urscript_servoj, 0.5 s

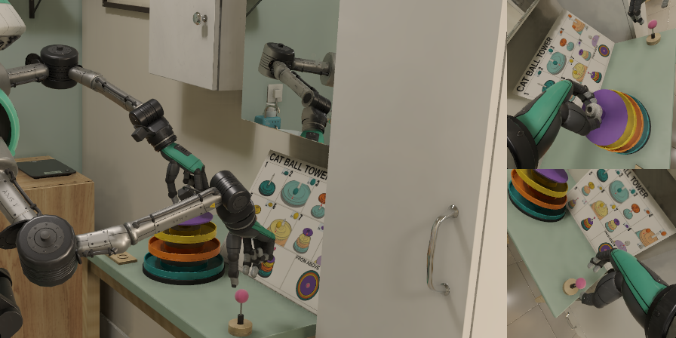R joints 34 48 -10 88 72 -78 -36, 547 -346 121, -1 0 -100, 74 67 -1, 53, tips 15 13 124, 24 81 125, 6 81 125, -10 40 66, -21 39 60. L joints 109 33 -108 102 70 -48 46, 538 6 170, 0 1 -100, -83 55 1, 27, tips 16 -26 124, 24 -67 125, 6 -68 125, -10 -41 58, -21 -40 53. Torso joints 241. Base. Camera -13 -1717 696, 37 90 -24, 93 -37 5
servoj([0.5968, 0.8436, -0.1801, 1.5347, 1.2629, -1.3587, -0.6228]) # right
rq_move(114) # right
set_thumb([0.015, 0.013, 0.124]) # right
set_index([0.024, 0.081, 0.125]) # right
set_middle([0.006, 0.081, 0.125]) # right
set_ring([-0.010, 0.040, 0.066]) # right
set_little([-0.021, 0.039, 0.060]) # right
servoj([1.8982, 0.5711, -1.8937, 1.7742, 1.2289, -0.8312, 0.8007]) # left
rq_move(184) # left
set_thumb([0.016, -0.026, 0.124]) # left
set_index([0.024, -0.067, 0.125]) # left
set_middle([0.006, -0.068, 0.125]) # left
set_ring([-0.010, -0.041, 0.058]) # left
set_little([-0.021, -0.040, 0.053]) # left
set_torso([0.241])
set_base([0.000, 0.000, 0.0000])

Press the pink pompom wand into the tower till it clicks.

servoj([0.6014, 0.8442, -0.1802, 1.5349, 1.2635, -1.3619, -0.6211]) # right
rq_move(115) # right
set_ring([-0.010, 0.040, 0.065]) # right
servoj([1.6490, 0.5563, -1.5860, 1.4622, 1.8760, -0.9707, -0.6102]) # left
rq_move(223) # left
set_thumb([0.014, -0.033, 0.122]) # left
set_index([0.023, -0.065, 0.124]) # left
set_middle([0.006, -0.063, 0.124]) # left
set_ring([-0.010, -0.042, 0.057]) # left
set_little([-0.021, -0.042, 0.051]) # left
set_torso([0.239])
set_base([0.000, 0.000, 0.0002])
